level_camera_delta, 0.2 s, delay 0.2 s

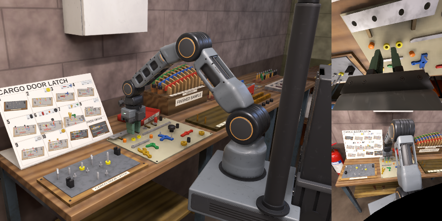R -123 512 1209, 0 100 0, 65 0 76, 23. Base. Camera 562, 1 33 94, 100 -3 0

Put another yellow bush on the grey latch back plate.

R500510500500500500500 B500500500
